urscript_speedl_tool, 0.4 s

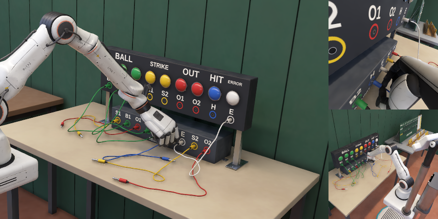R 54 720 1776, 10 93 36, 89 8 -45, 0, tips 26 55 153, 27 76 155, 10 62 95, -14 57 85, -30 58 77. Base. Camera 755, 2 30 95, 100 -7 0

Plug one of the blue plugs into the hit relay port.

speedl(in_tool([0.023, 0.003, 0.007, 0.00, 0.00, 0.00]), a=5)
rq_move(255)
set_thumb([0.000, 0.000, 0.000])
set_index([0.000, 0.000, 0.000])
set_middle([0.000, 0.002, -0.010])
set_ring([-0.002, 0.002, -0.009])
set_little([-0.001, 0.003, -0.008])
set_base([-0.001, 0.000, 0.000])
